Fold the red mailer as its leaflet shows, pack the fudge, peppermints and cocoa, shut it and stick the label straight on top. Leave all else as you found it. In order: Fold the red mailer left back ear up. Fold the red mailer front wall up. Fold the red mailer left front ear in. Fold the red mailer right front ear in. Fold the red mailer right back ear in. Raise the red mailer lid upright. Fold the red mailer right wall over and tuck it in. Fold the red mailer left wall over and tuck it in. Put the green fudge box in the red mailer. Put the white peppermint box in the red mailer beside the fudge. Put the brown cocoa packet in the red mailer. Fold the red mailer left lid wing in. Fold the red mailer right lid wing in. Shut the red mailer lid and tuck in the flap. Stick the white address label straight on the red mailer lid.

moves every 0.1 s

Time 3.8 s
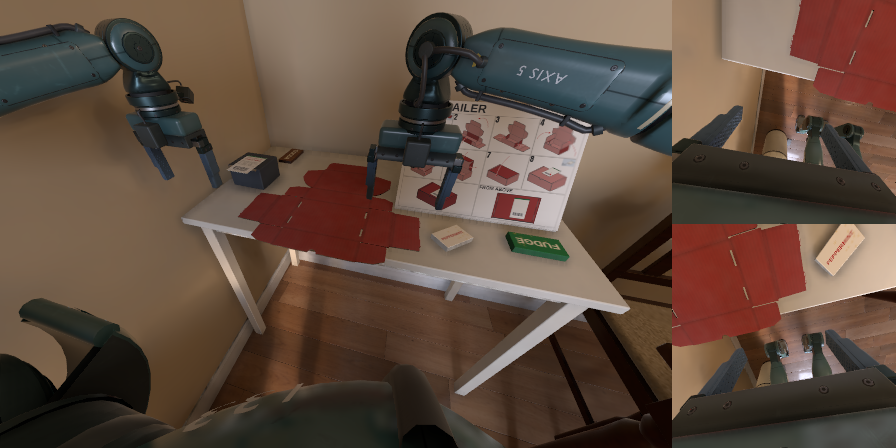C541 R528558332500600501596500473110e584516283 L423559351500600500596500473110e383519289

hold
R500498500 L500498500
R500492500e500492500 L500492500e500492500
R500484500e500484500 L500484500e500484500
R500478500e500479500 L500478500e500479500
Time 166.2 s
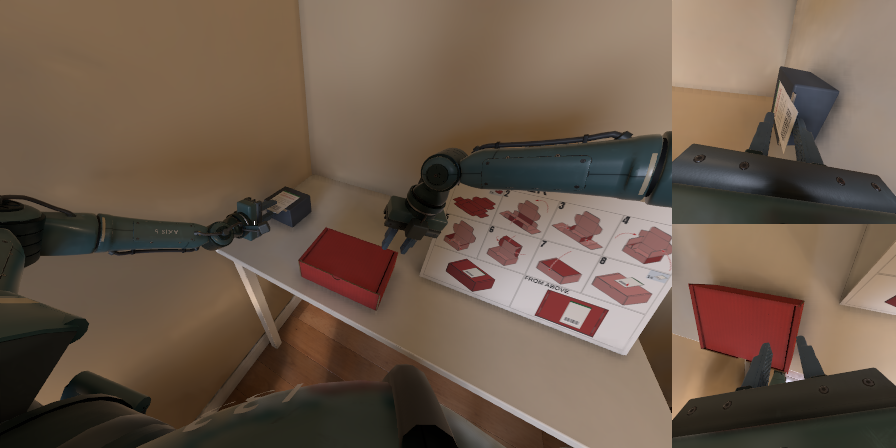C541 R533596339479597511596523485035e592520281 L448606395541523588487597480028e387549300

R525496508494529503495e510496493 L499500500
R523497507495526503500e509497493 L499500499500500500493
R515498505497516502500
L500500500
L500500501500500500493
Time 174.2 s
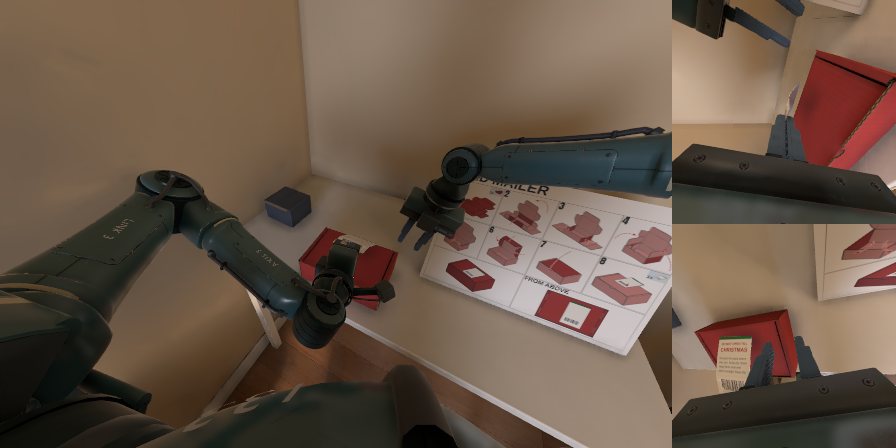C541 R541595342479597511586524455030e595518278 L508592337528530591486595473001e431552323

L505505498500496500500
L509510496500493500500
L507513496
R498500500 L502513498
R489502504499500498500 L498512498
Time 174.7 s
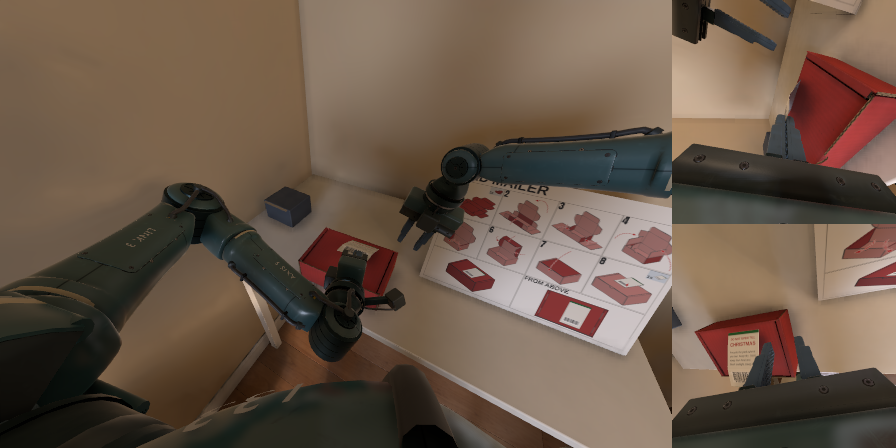C541 R540595342479597511586524455030e595518278 L510597335522530593488595472001e437558323

R479505509498500496500 L498511497
R467508514497500494500 L498511497
R460510517496500492500 L498510497
R463512516496500491500e444512522 L498510497e503503499
R470513513496500492500e449514516 L498510497
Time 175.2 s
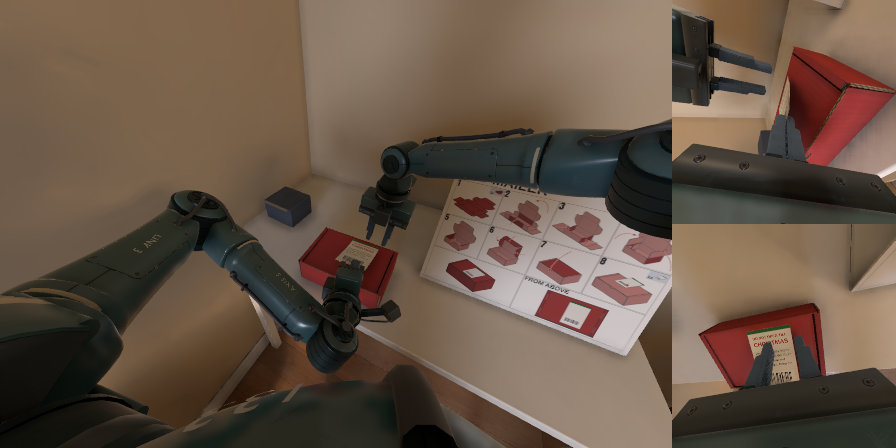C541 R522600350492600504588509454030e573523289 L509603333523530593488595472001e438561322

R477514511496500493500e456517510 L499509497
R482515509497500493500 L499510497
R490515505 L499506498
R497515501
R501514501
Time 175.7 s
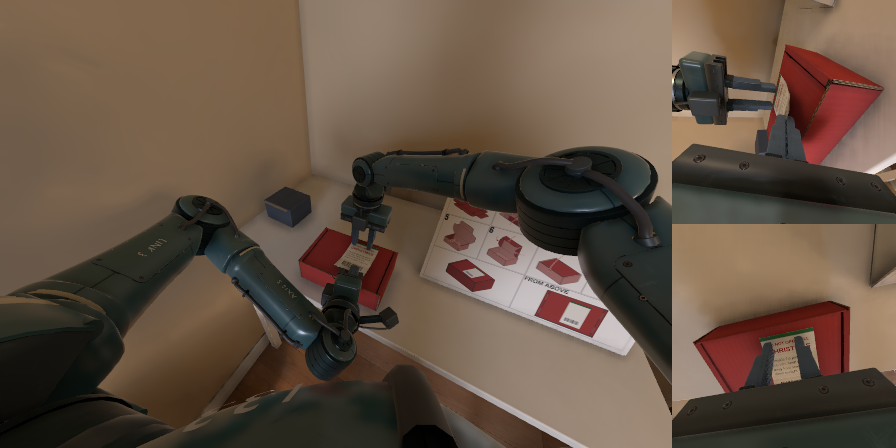C541 R515608353500600500589500454030e556532293 L508606332523530593488595472001e438563321

R500513500e502514502 L500500500500500501509
R500508500
hold
hold
L500500500499500500500
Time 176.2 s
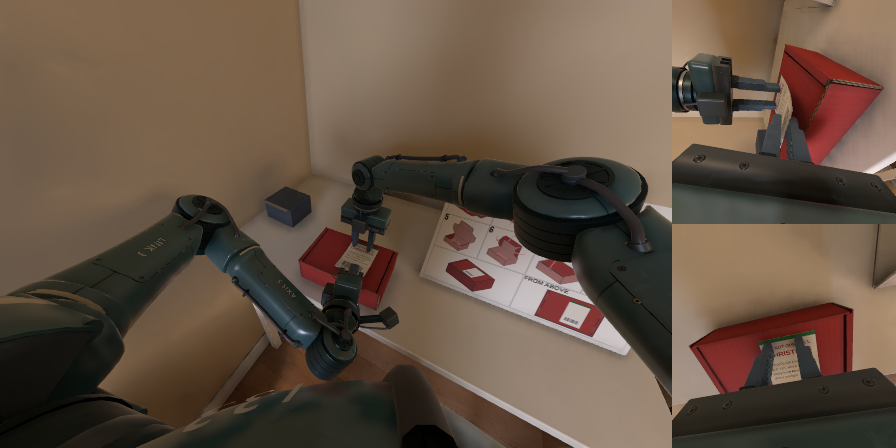C541 R516609353501600501589500454030e557534294 L509606332522530593487595472009e439563322

L496500494497501501500
L491499489495502502500
L488498486495503502500
L489500487495504502491
L493507491496503502500
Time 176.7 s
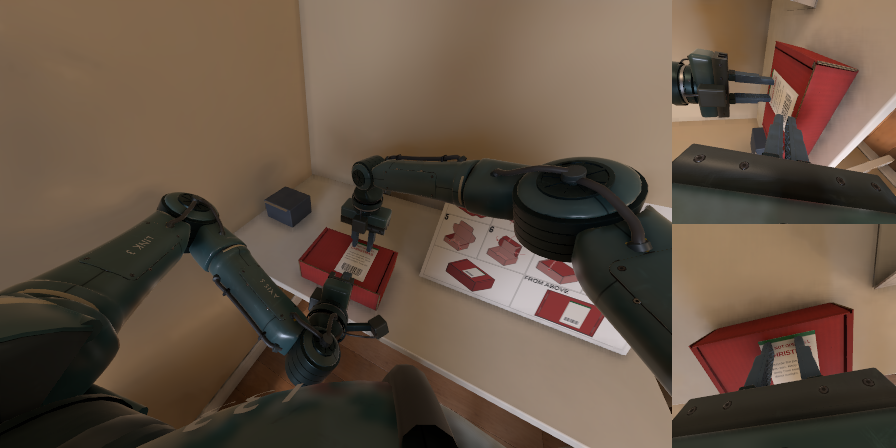C541 R516610353500600501589500454030e557534294 L504606326526538589482592465000e434562322

L496514496
L499518499499500501500e501506499
R499506498 L500517501e504505499
R496506493 L501511501
R493506486
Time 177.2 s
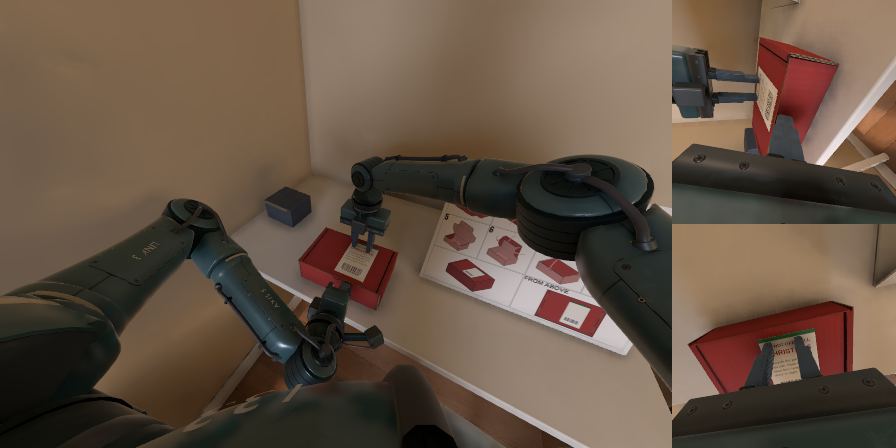C541 R515610352501600502589500454030e557534294 L503613325526539588481592464000e434564321

R490507482 L501503502499500500500
R490507481
R489507480
R489507479
R489506479
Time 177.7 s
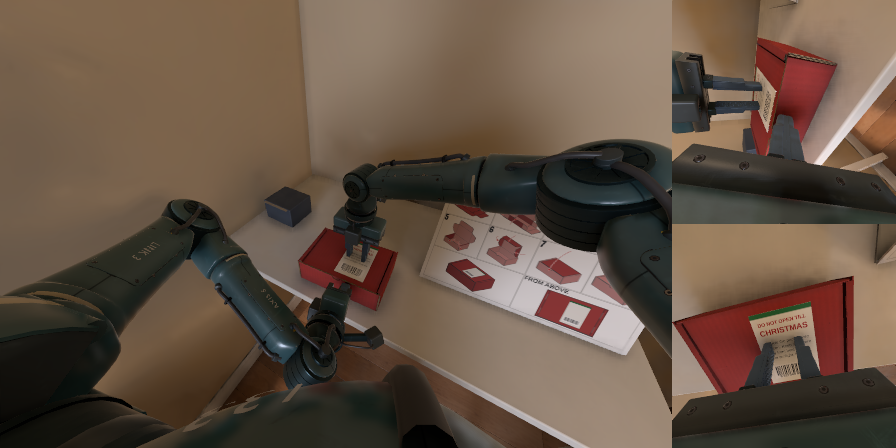C541 R511610345501600503589500454030e560530293 L503613325526540588481591464000e434565321

R488506478
R489506479e501494499
R490506480
R490506480498500501500
R490506481
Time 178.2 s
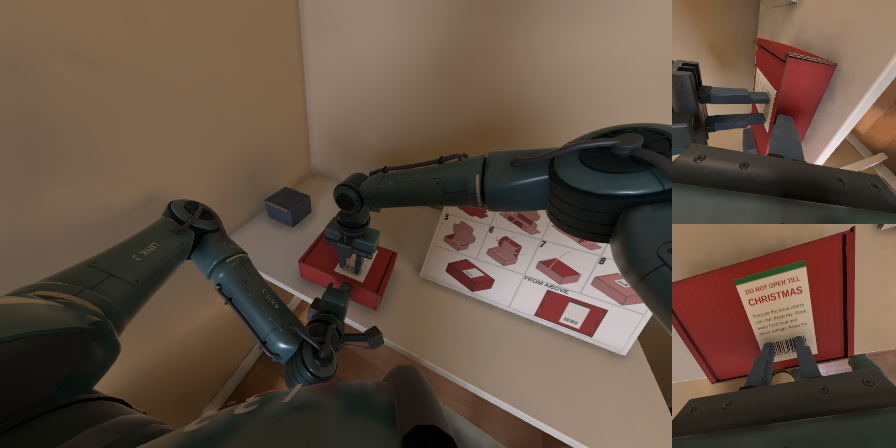C541 R506611335501600502589500454030e561527292 L503613325526540588481591464000e434565320

R493506487
hold
hold
hold
R499495497 L496493500
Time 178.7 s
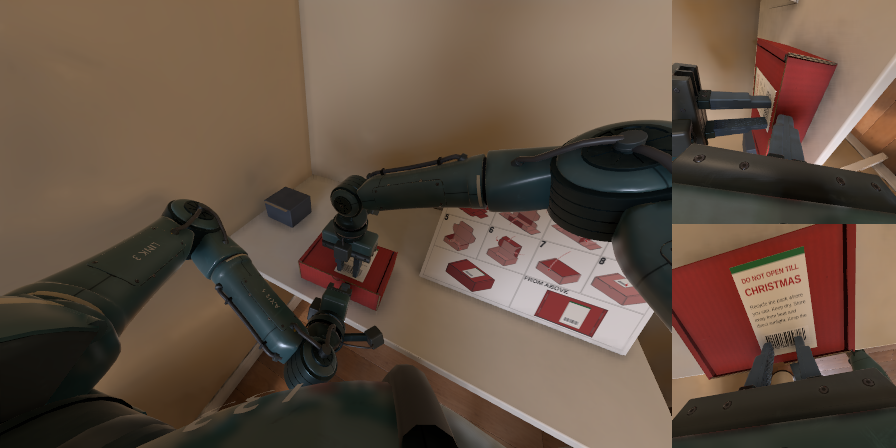C541 R505611333501600501589500454030e561526292 L503613325526540588481591464000e434565320

R501484497 L490485500499501500540
R510470498 L481480507497503500540
R521465494500500500540e521475491 L473478517496504500540
R532471489e531474487 L470478522497503500540
R538479486e536480485 L471480522497503500540
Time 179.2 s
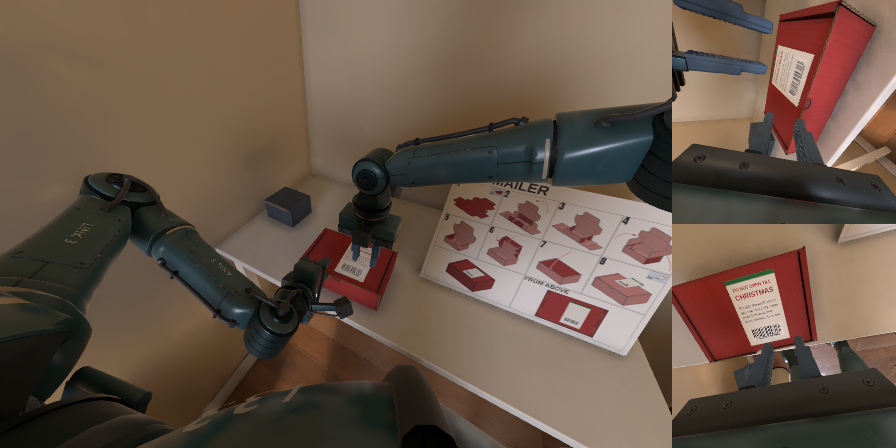C541 R516596329500600501589500454030e571516288 L490602332531545584479589460033e414551318

R538484486e536485484 L473482521493509498540
R535486486e532487483 L475483518488514497532e426470447
R534485486499500500500e532489481 L475482516491511497500e439487445
R536484486e532490479 L475479518498502500500e463498460
R533487489e527491480 L478482517501496502500
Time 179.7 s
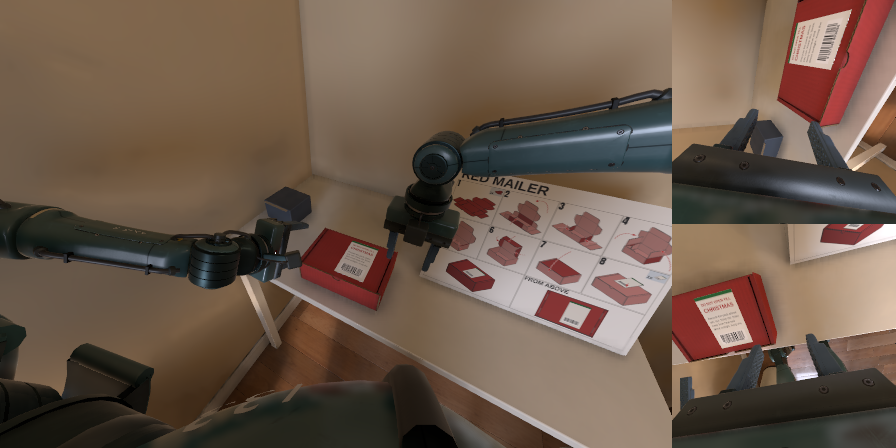C541 R536587322500600500589500454065e590509278 L476591343541553574476585453070e383539295

R523491492 L484489513
R512495495 L491494507501499501500
L496498503
R501500500
hold
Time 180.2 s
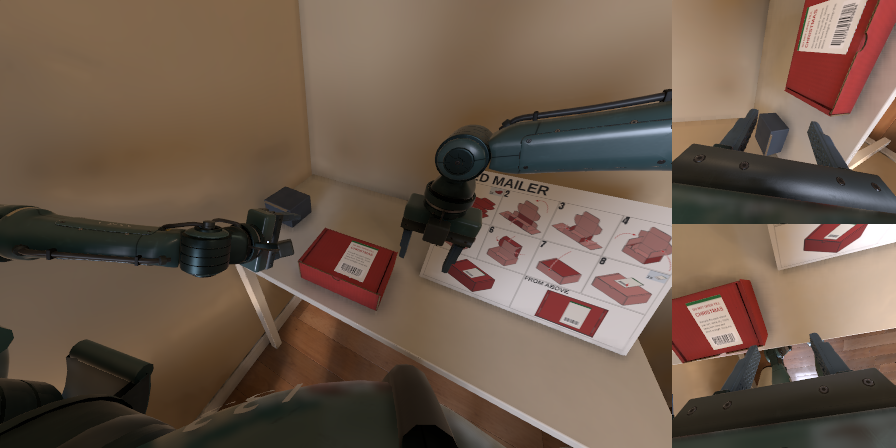C541 R541585320500600500589500454070e595507273 L472589345539553575475585453070e380539291

hold
hold
hold
hold
hold
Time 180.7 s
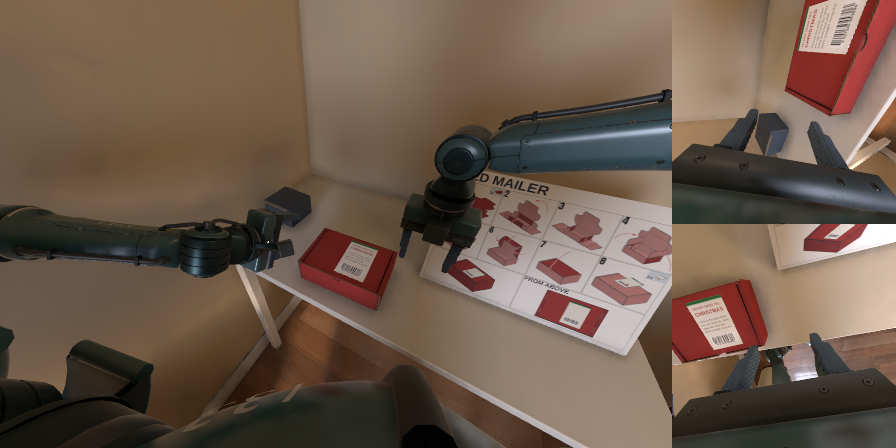C541 R541585320500600500589500454070e595507273 L472589345539553575475585453070e380539291

done
